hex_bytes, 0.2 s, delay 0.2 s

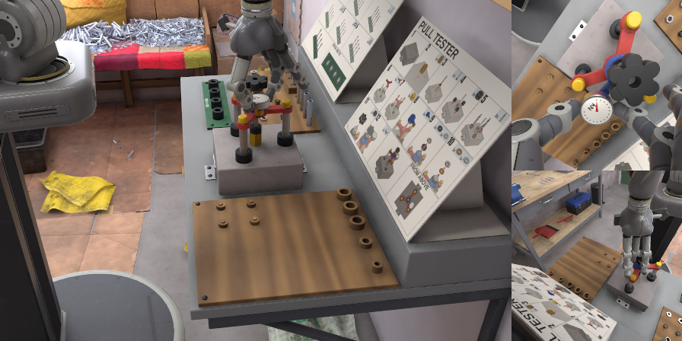R 5 505 1051, 2 100 3, 70 -3 71, 40, tips 0 -33 176, 30 94 177, 0 30 178, -30 108 171. Camera 716, 0 55 84, 100 0 0

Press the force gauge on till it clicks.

80180A815800800800B548007BC80280080080080085280E800800800
